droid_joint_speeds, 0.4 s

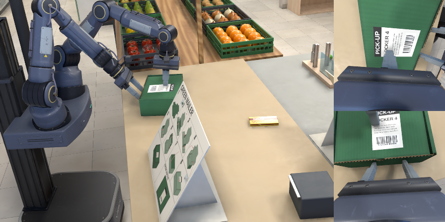R joints -77 44 -43 124 -71 15 112, 432 -13 62, 64 -4 -77, -6 -100 0, 70. L joints -30 56 -13 58 -5 81 -69, 549 6 93, -12 1 -99, -99 6 12, 0. Torso joints 406. Base. Camera 694 -1696 859, -8 88 -47, 100 4 -9

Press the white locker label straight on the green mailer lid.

[0.00, 0.01, 0.00, 0.00, 0.00, -0.01, 0.01, 0.37, -0.18, -0.31, -0.06, 0.63, 0.02, -0.29, 0.09, 1.00, 0.001, 0.000, 0.000, 0.000]
